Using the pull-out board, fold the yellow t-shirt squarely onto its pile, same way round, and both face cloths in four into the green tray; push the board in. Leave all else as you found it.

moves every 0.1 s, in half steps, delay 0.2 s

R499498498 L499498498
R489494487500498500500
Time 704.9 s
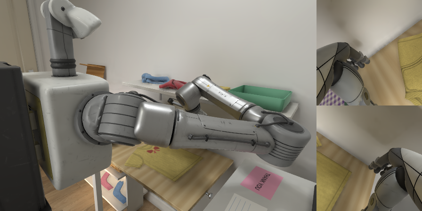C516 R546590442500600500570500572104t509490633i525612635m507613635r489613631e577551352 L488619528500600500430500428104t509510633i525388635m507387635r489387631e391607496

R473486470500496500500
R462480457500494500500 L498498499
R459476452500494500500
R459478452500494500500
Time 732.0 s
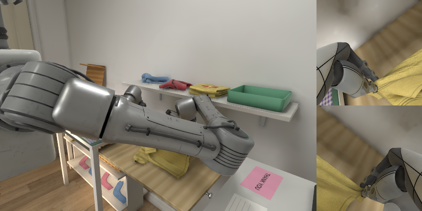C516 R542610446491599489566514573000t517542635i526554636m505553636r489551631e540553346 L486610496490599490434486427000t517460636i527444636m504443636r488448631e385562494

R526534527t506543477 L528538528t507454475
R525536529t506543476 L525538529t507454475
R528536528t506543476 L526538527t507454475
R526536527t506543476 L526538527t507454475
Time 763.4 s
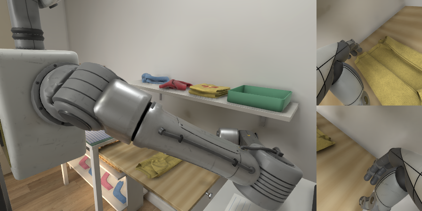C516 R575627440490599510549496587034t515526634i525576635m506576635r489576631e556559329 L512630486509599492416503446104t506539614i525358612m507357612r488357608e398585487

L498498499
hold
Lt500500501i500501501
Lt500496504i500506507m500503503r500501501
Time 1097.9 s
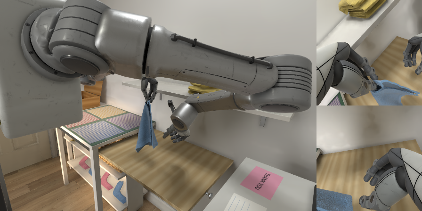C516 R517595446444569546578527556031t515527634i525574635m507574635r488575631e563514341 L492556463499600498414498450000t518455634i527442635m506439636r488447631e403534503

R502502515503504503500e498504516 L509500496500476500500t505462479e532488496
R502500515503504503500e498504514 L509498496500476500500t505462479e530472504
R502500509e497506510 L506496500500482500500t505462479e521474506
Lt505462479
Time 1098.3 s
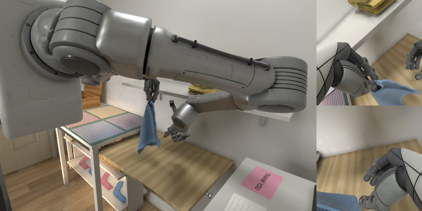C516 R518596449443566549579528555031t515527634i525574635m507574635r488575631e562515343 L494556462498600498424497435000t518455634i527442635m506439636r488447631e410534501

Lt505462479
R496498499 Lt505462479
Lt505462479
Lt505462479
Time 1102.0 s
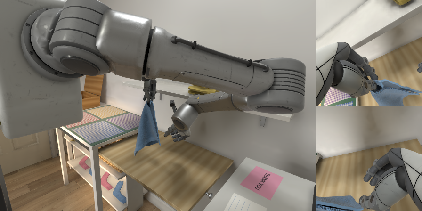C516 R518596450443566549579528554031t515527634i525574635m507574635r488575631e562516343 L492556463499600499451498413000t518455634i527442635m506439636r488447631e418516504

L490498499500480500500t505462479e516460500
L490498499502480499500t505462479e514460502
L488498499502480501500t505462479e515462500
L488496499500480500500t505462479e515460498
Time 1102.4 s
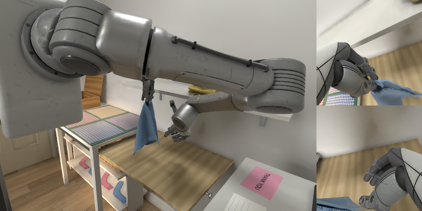C516 R518596450443566549579528554031t515527634i525574635m507574635r488575631e562516343 L490556463499600499464499407000t518455634i527442635m506439636r488447631e421508505

L490496499500480500500t505462479e513458499
L490498499500480500500t505462479e518456494
Re499500504 L490496499502480501500t505462479e516456494
Re499498504 L490496499502480501500t505462479e516456494
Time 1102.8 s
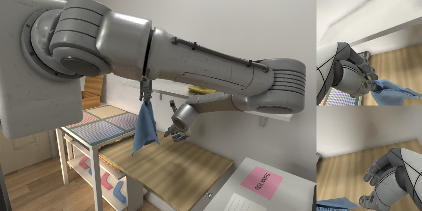C516 R518596450443566549579528554031t515527634i525574635m507574635r488575631e562516343 L488556463500600499478500402000t518455634i527442635m506439636r488447631e424499504

L490498499500480500500t505462479e514458493
L490496499500480500500t505462479e515456491
L489498501500480500500t505462479e513460491
Lt505462479e508474494
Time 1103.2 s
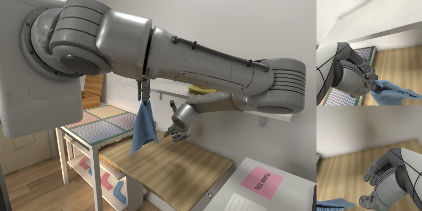C516 R519596450443566549579528554031t515527634i525574635m507574635r488575631e562516343 L487555463500600500492500400000t518455634i527442635m506439636r488447631e428490503

L496498499500496500500t505462479
Lt505462479
L496498499t505462479
Lt505462479
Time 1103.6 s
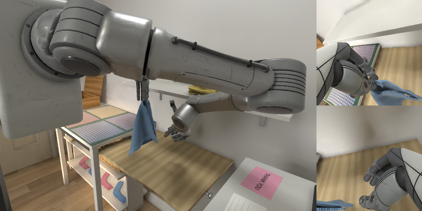C516 R519596450443566549579528554031t515527634i525574635m507574635r488575631e562516343 L486555463500600500500500400000t518455634i527442635m506439636r488447631e429484502

Lt505462479
Lt505462479
Lt505462479
Lt505462479
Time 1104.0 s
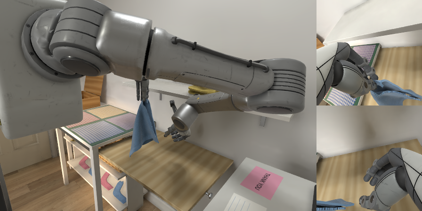C516 R519596450443566549579528554031t515527634i525574635m507574635r488575631e562516343 L486555463500600500499500400000t518454634i527442635m506439636r488447631e429484502

Lt505462479
Lt505462479
Lt505462479
R496500499 Lt505462479
R485512500 Lt505462479
R475524502501500498500 Lt505462479
R468530502503500497500 Lt505462479
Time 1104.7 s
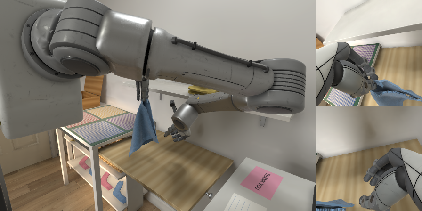C516 R518596450443566549579528554031t515527634i525574635m507574635r488575631e562516343 L486555463500600500499500400000t518454634i527442635m506439636r488447631e429484502

R468530502 Lt505462479
R468530502502498499500 Lt505462479
R470526505 Lt505462479
R472522511502500499500 Lt505462479
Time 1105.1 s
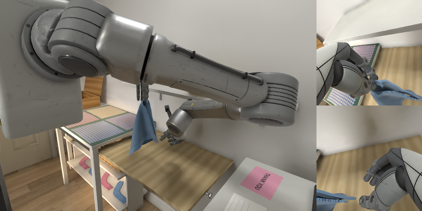C516 R513602450444566550580526554031t515527634i525574635m507574635r488575631e560524344 L486555463500600500499500400000t518454634i527442635m506439636r488447631e429484502

R475518518 Lt505462479
R477514519 Lt505462479
R478508521 Lt505462479
R480506522 Lt505462479
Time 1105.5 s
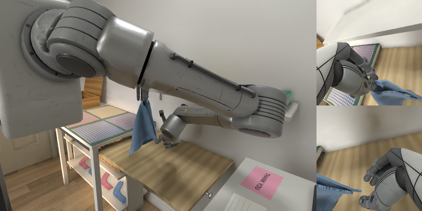C516 R508607453444566550579525555031t515527634i525574635m507574635r488575631e557532347 L486555463500600500499500400000t518454634i527442635m506439636r488447631e429484502

R482504520 Lt505462479
R483502516 Lt505462479
R486500515e493500525 Lt505462478
R491498510 Lt505462478
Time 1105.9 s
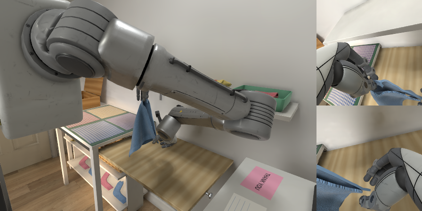C516 R504609457444566550579525555031t515527634i525574635m507574635r488575631e555535351 L486555463500600500499500400000t518454634i527442635m506439636r488447631e429484502

Lt505462479
Lt505462479
Lt505462479
R497500497 Lt505462478
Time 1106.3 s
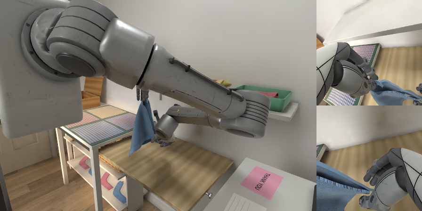C516 R502609460444566550580525555031t515527634i525574635m507574635r488575631e554535354 L486555463500600500499500400000t518454634i527442635m506439636r488447631e429484502

R497502495 Lt505462478
R496504493 Lt505462479
R498504493 Lt505462479
Lt505462479
Lt505462478
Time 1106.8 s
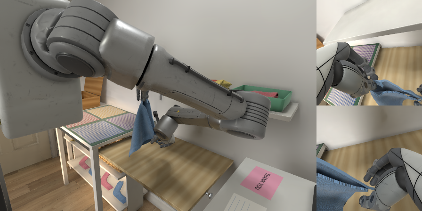C516 R502610459444566550579525555031t515527634i525574635m507574635r488575631e554536353 L486555463500600500499500400000t518454634i527442635m506439636r488447631e429484502

Rt500502500i500499500m500498500r500498500 Lt505462478
Rt501506500i500496500m500495500r500495500 Lt505462479
Ri500496500m500495500r500495500 Lt505462479
Rt501505500i500495500m500495500r500495500 Lt505462479
Rt501505500i500495500m500495500r500495500 Lt505462478
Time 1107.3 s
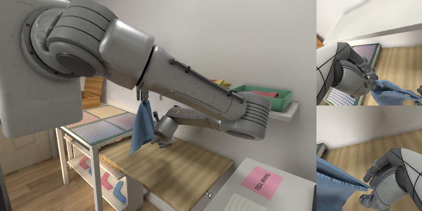C516 R502610459444566550580525555024t515531634i525571635m507570635r488571631e554536353 L486555463500600500499500400000t518454634i527442635m506439636r488447631e429484502

Rt501505500i500495500m500495500r500495500 Lt505462478
Rt501505500i500495500m500495500r500495500 Lt505462479
Rt501505500i500495500m500495500r500494500 Lt505462479
Rt501504500i500495500m500495500r500494500 Lt505462479
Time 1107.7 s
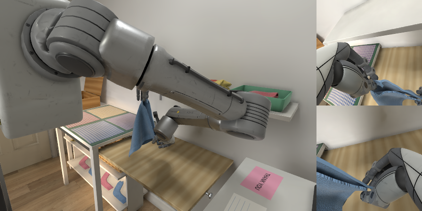C516 R502610459444566551580525555011t516537634i525565635m507564635r488565632e554536353 L486555463500600500499500400000t518454634i527442635m506439636r488447631e429484502

Rt501504500i500495500m500495500r500494500 Lt505462478
Rt501504500i500495500m500495500r500494500 Lt505462478
Rt501505500i500494500m500494500r500494500 Lt505462479
Rt501506499i500494499m500493499r500495500 Lt505462479
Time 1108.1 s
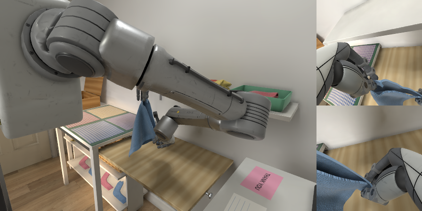C516 R502610459444566551580525555001t517542635i525559636m507558636r488557632e554536353 L486555463500600500499500400000t518454634i527442635m506439636r488447631e429484502

Rt501505499i499496499m500496499 Lt505462479
Rt503521493i497489496m499492496 Lt505462478
Rt505535484i495481492m498488493 Lt505462478
Rt506544476i494475488m498484491 Lt505462479
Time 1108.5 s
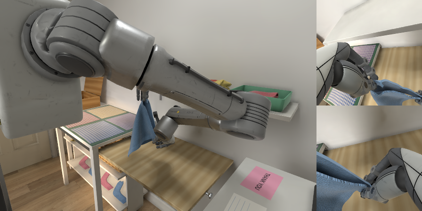C516 R502610459444566550580525555000t517541636i525556636m507557637r488552632e554536353 L486555463500600500499500400000t518454634i527442635m506439636r488447631e429484502

Rt506542477 Lt505462479
Rt505539478 Lt505462479
Rt505540478m498494497 Lt505462478
Rt505540478 Lt505462478
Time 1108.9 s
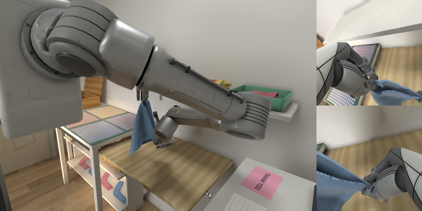C516 R502610459444566550580525555000t518547634i526556636m507547632r488551632e554536353 L486555463500600500499500400000t518454634i527442635m506439636r488447631e429484502

Rt505540478 Lt505462479
Rt505540477 Lt505462479
Rt505540477 Lt505462479
Rt505540477 Lt505462478
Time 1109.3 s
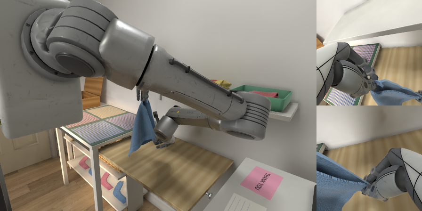C516 R502610459444566550580525555000t518547634i526556636m507547633r488551632e554536353 L486555463500600500499500400000t518454634i527442635m506439636r488447631e429484502

Rt505540477 Lt505462478
Rt505540477 Lt505462479
Rt505540477 Lt505462479
Rt505540477 Lt505462478
Rt505540477 Lt505462478
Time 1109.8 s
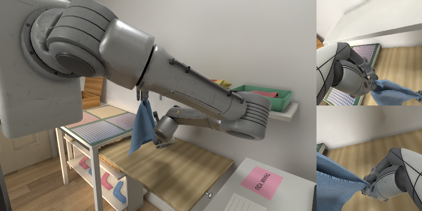C516 R502610459444566550580525555000t518547634i526556636m507547633r488551632e554536353 L486555463500600500499500400000t518454634i527442635m506439636r488447631e429484502

Rt505540477 Lt505462479
R505496497499498498500t505540477 L499500502500508500500t505462479e496488501
R514492493495498495500t505540477 L500502506500520500500t505462478e487472503
R521490489494496492500t505540477 L501502511500528500500t505462478
R522490487494496490500t505540477 L500504515501530498500t505462479e473488509
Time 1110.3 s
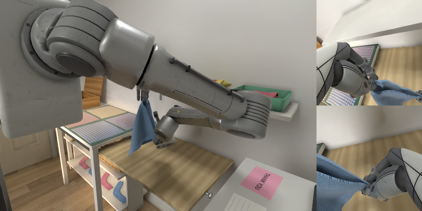C516 R503610458445567550579524556000t518547634i526556636m507547633r488551632e554535353 L486555464500600500496500400000t518454634i527442635m506439636r488447631e429484502

R526486488494496490500t505540477 L498506516501530498500t505462479
R524486486493494488500t505540477 L496508514501530498500t505462479
R525484484491494487500t505540477 L496512514500530500500t505462479
R525480484491494487500t505540477 L496512515502530501500t505462479
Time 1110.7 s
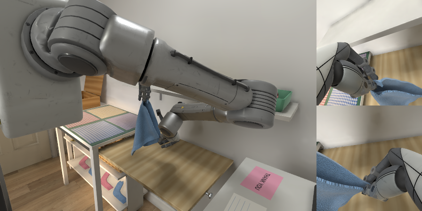C516 R509608456448572545579522557000t518547634i526556636m507547633r488551632e557529353 L486557467501600501474501403000t518454634i527441635m506440636r488447631e424480504

R523478481489494485500t505539477 L494512515501530498500t505462479e457518516
R522476481489492485500t505539477 L492514514501530498500t505462478e449526520
R520474480489492485500t505539477 L492518514501530498500t505462478e452524517
R518472480489492485500t505539478 L493520513500530500500t505462479
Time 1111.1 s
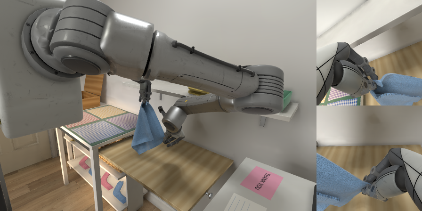C516 R514605452454580538579518559000t518547634i526556636m507547633r488551632e560520354 L486560470501600501454501411000t518454634i527441635m506440636r488447631e416482507

R516470477488492482500t505539478 L495520511500530500500t505462479
R516468477488492482500t505539478 L496520509501530498500t505462479
R514468479489492485500t505539478 L497522505501530498500t505462479
R513466481489492485500t505539478i492474487 L495522505501530498500t505462479
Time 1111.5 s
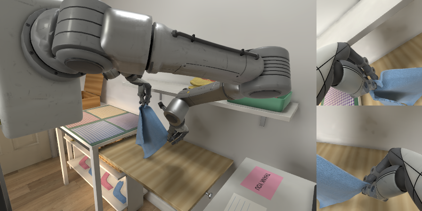C516 R519599447462588529577513562000t518547634i526556636m507547633r488551632e562510355 L485564473501600502436502423000t518454634i527441635m506440636r488447631e407485510

R508476486491494487500t505539478 L498516501500522500500t505462479
R502488492t505539478 L498506501500510500500t505462478
Rt505539478m498493496 Lt505463478
Rt505539478 Lt505463478
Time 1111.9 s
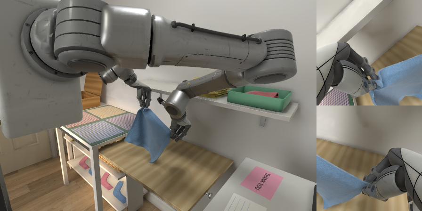C516 R521594444469593522576510565000t518548634i527556636m507547633r488551632e563502355 L485568474501600502423502436000t518454634i527441635m506440636r488447631e401488512

Rt505539478 Lt505462479
Rt505539478 Lt505462479
Rt505539478 Lt505463479
Rt505539478 Lt505463478
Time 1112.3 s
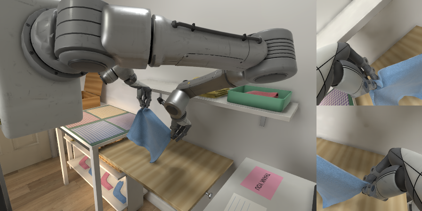C516 R522594444469593522575510565000t518548634i527557636m507547633r488551632e563501355 L485568474501600502423502436000t518454634i527441635m506440636r488447631e400488512

Rt505539478 Lt505462478
Rt505539478 Lt505462479
Rt505539478 Lt505462479
Rt505539478 Lt505463478
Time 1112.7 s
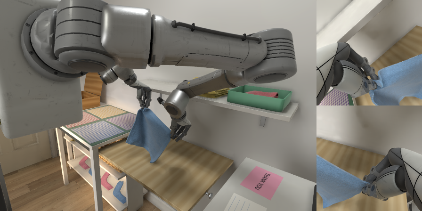C516 R522594444469593522575510565000t518548634i527557637m507547633r488551632e563501355 L485568474501600502423502436000t518454634i527441635m506440636r488447631e400488512

Rt505539478 Lt505463478
Rt505539478 Lt505462479
Rt505539478 Lt505462479
Rt505539478 Lt505463479
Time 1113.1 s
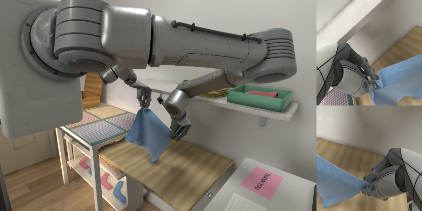C516 R522594444469593522575510565000t518548634i527557637m507548633r488551632e563501355 L485568474501600502423502436000t518454634i527441635m506440636r488447631e400488512

Rt505539478 Lt505463478
Rt505539478 Lt505462478
Rt505539478 Lt505462479
Rt505539478 Lt505462479
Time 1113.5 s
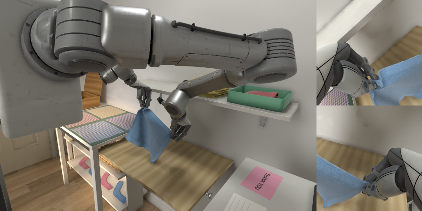C516 R522594444469593522575510565000t518548634i527557637m507548633r488551632e563501355 L485568474501600502423502436000t518454634i527441635m506440636r488447631e400488512

Rt505539478 Lt505463478
Rt505539478 Lt505463478
Rt505539478 Lt505462478r500501501
Rt505539478 Lt505462479
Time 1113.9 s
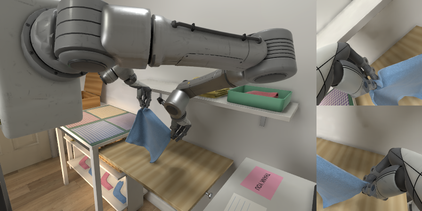C516 R522594444469593522575510565000t518549634i527557637m507548633r488551632e563501355 L485568474501600502423502436000t518454634i527441635m506440636r488447631e400488512

Rt505539478 Lt505463479
Rt505539478 Lt505463478
Rt505539478 Lt505463478
Rt505539478 Lt505462479
